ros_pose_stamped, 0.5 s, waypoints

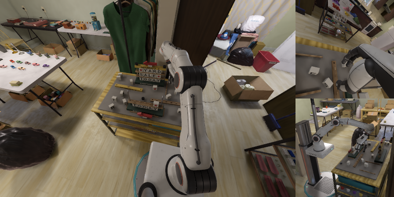R 655 84 206, -6 4 -100, -52 -85 -1, 65, tips 22 23 176, 34 110 178, 9 110 177, -14 57 94, -31 56 84. Base. Head 13 52. Camera 15 174 799, 59 13 -79, 22 -98 0
pose: {position: {x: 0.6550, y: 0.0843, z: 0.2059}, orientation: {x: -0.962, y: 0.272, z: 0.032, w: 0.012}}
gripper: {position: 0.0654}
thumb: {thumb_x: 0.0217, thumb_y: 0.0231, thumb_z: 0.1761}
index: {index_x: 0.0339, index_y: 0.1100, index_z: 0.1778}
middle: {middle_x: 0.0090, middle_y: 0.1097, middle_z: 0.1773}
ring: {ring_x: -0.0143, ring_y: 0.0568, ring_z: 0.0936}
little: {little_x: -0.0307, little_y: 0.0560, little_z: 0.0844}
base: {forward: 0.0000, left: 0.0000, turn_left: 0.000}
head: {pan: 0.224, tilt: 0.914}

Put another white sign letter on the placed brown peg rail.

pose: {position: {x: 0.7346, y: 0.0418, z: 0.1122}, orientation: {x: -0.995, y: 0.103, z: 0.006, w: -0.001}}
gripper: {position: 0.0653}
thumb: {thumb_x: 0.0217, thumb_y: 0.0232, thumb_z: 0.1761}
ring: {ring_x: -0.0143, ring_y: 0.0567, ring_z: 0.0935}
little: {little_x: -0.0305, little_y: 0.0560, little_z: 0.0838}
base: {forward: 0.0000, left: 0.0001, turn_left: 0.000}
head: {pan: 0.222, tilt: 0.914}
